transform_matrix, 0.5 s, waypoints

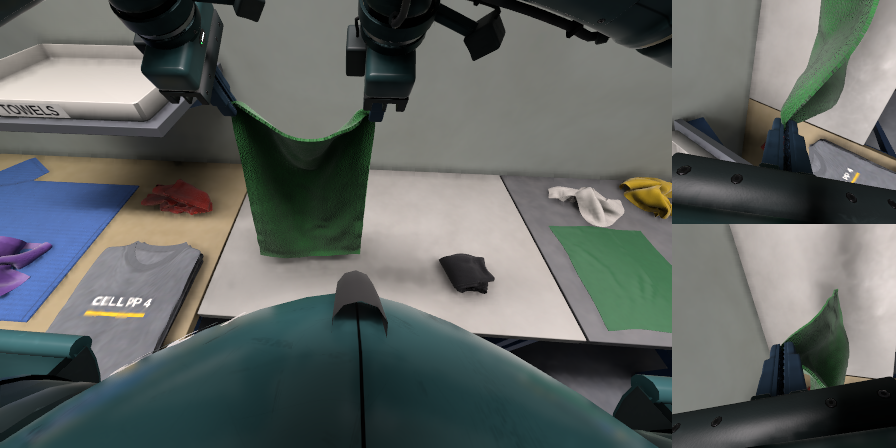R 458 -30 1243, 46 -1 -89, -89 0 -46, 4. L 456 193 1245, 46 0 -89, -89 0 -46, 4. Base. Head 4 52. Camera 104 5 1418, 61 4 -79, 7 -100 0
right matrix: -0.004 -0.887 0.462 0.458 -1.000 0.002 -0.005 -0.030 0.004 -0.462 -0.887 1.243; gripper: 0.004
left matrix: -0.002 -0.886 0.464 0.456 -1.000 0.003 0.002 0.193 -0.004 -0.464 -0.886 1.245; gripper: 0.004
base: 0.000 0.000 0.000
head: 0.069 0.907

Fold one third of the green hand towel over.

right matrix: -0.003 -0.753 0.658 0.508 -1.000 0.004 0.000 -0.035 -0.002 -0.658 -0.753 1.313; gripper: 0.000
left matrix: -0.001 -0.748 0.664 0.507 -1.000 0.001 -0.001 0.197 0.001 -0.664 -0.748 1.312; gripper: 0.000
head: 0.067 0.907
